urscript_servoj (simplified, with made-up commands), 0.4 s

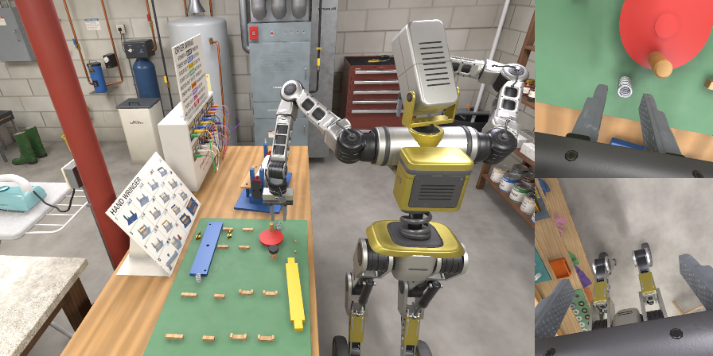R joints 123 27 -94 96 -60 98 -110, 395 -80 361, 0 0 -100, 0 -100 0, 110. L joints 120 34 115 135 102 43 11, 72 461 62, 0 0 -100, 0 100 0, 34. Torso joints 420. Base. Camera -942 391 833, 86 9 -50, 8 -100 -4
right: servoj([2.1459, 0.4761, -1.6471, 1.6765, -1.0417, 1.7035, -1.9248])
right: rq_move(0)
left: servoj([2.0984, 0.5998, 2.0051, 2.3551, 1.7797, 0.7440, 0.1980])
left: rq_move(175)
set_torso([0.420])
set_base([0.000, 0.000, 0.0000])

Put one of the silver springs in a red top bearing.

right: servoj([2.1461, 0.4744, -1.6471, 1.6754, -1.0416, 1.7037, -1.9245])
left: servoj([2.0798, 0.6248, 2.0382, 2.3357, 1.8102, 0.7326, 0.1796])
